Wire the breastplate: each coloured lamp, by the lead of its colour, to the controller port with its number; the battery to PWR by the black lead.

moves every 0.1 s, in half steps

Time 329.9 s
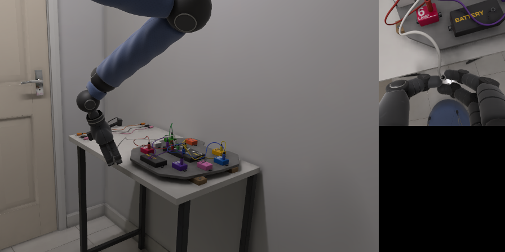C515 R436618549526592529545514412000t500489657i515514660m485501656e498482472

R514368523503500497500t500512493i500483491m500496498e516434481
R526376535503500497500e512436482
R537384546504500499500e509436479
R552406565504502499500e507448480
R568428579504502499500e503462481
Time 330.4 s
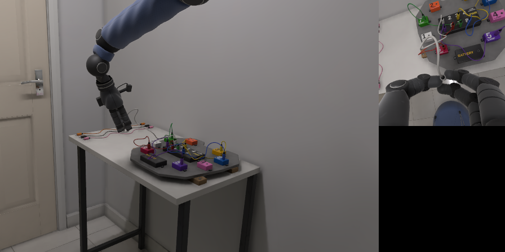C515 R445588559527591533545518413000t500490657i515514660m485501656e500466467

R578454591506500498500e501472487
R583478594506500498500
R586488597506500498500
R581500597506500498500
R563530589506500498500e495514535
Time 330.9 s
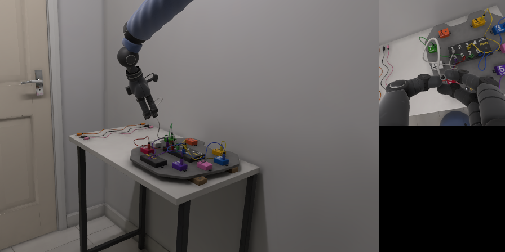C515 R464582581527590535545521413000t500490657i515514660m485501656e500462469

R541560578
R521578557503500497500
R507582535
R500564516t500513492i500484493
R498542507
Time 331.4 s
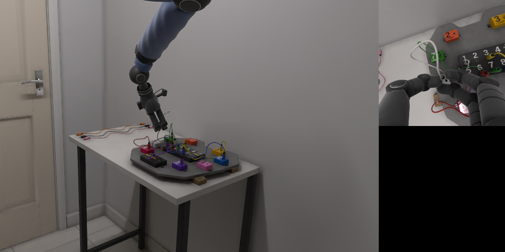C515 R473599598528589537545522413000t500490657i515514660m485501656e498470481

R496520499
hold
Rt500514491i500483491m500495497
hold
hold
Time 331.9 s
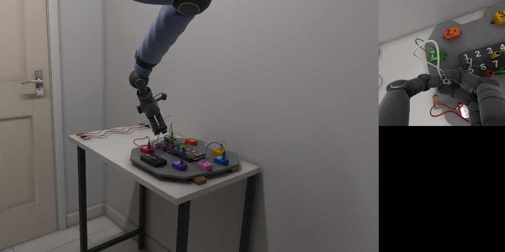C515 R473604598528588538545522414000t500490658i515514661m485501656e498472481

R498496501498512501500
R498496501496528501500e492504541
R497496503496546501500
R495498503494558500500
R494498502493562498500e468516606
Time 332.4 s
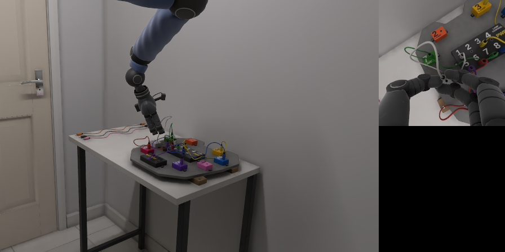C515 R473604598537590524513520403000t500490658i515514661m485501656e495474493

R497496503494562493500
R496496501496552493500
R496498499498536492500e471504572
R497496497498520494500
hold
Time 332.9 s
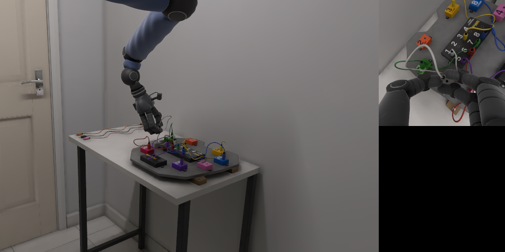C515 R474604598546588508482518403000t500490658i515514661m485501656e489475512

hold
hold
hold
hold
hold
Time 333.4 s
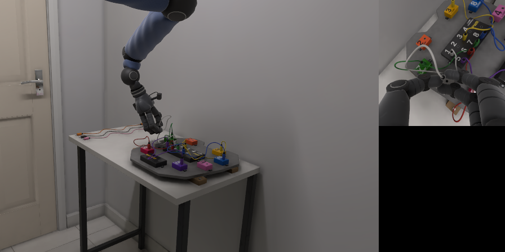C515 R474604598547588508482518403000t500490658i515514661m485501656e488475513

hold
hold
R491504498499496502500
R485512498499490504500
R485522498499490504500
R489528497499492504500
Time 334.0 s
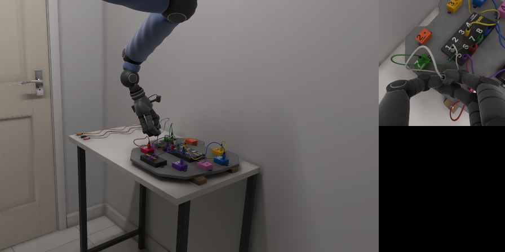C515 R471607598544589509486517402000t500490658i515514661m485501656e489476512

R491528498e499510498
R496520499
R498512501
R498510499
R498508499
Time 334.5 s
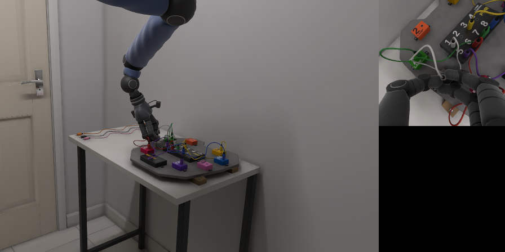C515 R471613598543590510487516402000t500490658i515514661m485501656e488479513

R498506499
R498508499
R498508499
R496506499
hold
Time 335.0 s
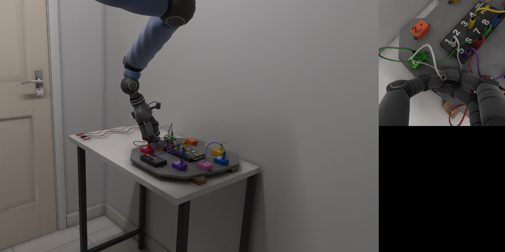C515 R471614598543590510487516402000t500490657i515514661m485501656e488479513

hold
R496506499
R495510497t500519486i500477488m500490494
R495512497t500522484i500475486m500488492
R495512497
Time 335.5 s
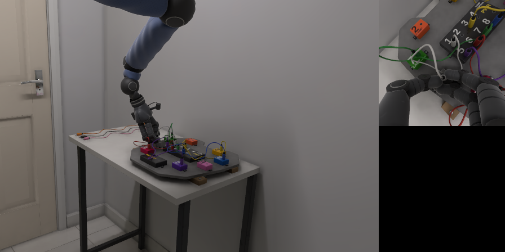C515 R471615598543590510487517402000t500490657i515514660m485500656e488480513

R495512497t500522484
R495516497
hold
hold
R495516497498500507500
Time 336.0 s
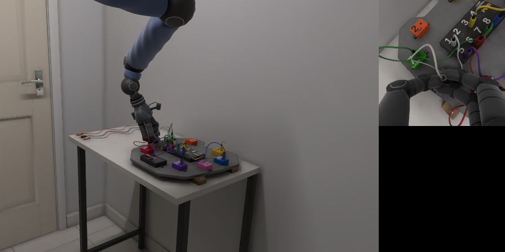C515 R471615598542590510488517402000t500490657i515514660m485500655e488480512

R493518498496500516500
R493520496496500516500
R491522496497500513500
R491524496497500511500
R488524495496500509500
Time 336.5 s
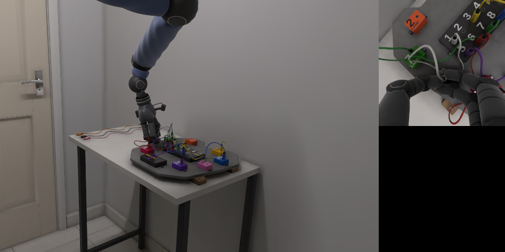C515 R471615598530595508486512402000t500491656i515514660m485500655e490479508

R488524495498500507500
hold
hold
R486526493500500500500
R483530492
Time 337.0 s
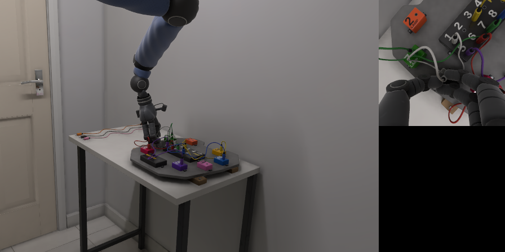C515 R471616598528596508486512402000t500491656i515514660m485499655e490479507

R483532492500500500500
R483536492
hold
hold
R490520494
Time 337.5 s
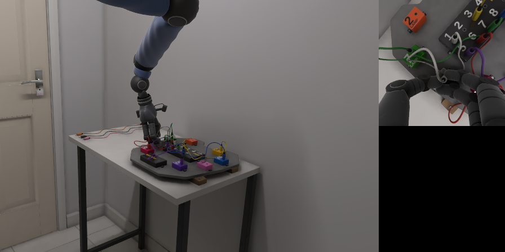C515 R471616598528596508486513402000t500490655i515513659m485499654e490479506

R495506497499500498500
R497498497
R495492497
R496490499
R496490499
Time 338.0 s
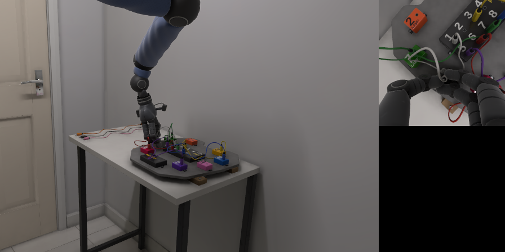C515 R471615598528596508486512402000t500492657i515514661m485500656e491479506

hold
hold
Rt500522483i500473484m500488492
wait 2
Rt500519485i500475486m500491493
Rt500508493i500486492m500501499
Rt500495500i500498497m500513503
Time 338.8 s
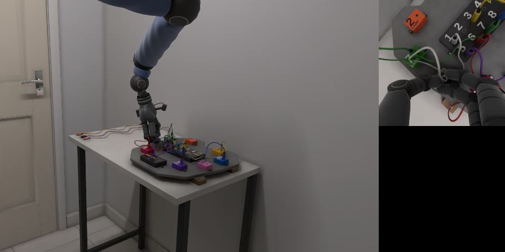C515 R471615598528596508486513402000t500491657i515515662m485500656e491479506

Rt500490501i500503498m500517504
Rt500489502
Rt500491501i500503498m500510502
Rt500497500i500502499m500506501
Rt500501500i500501500m500505502
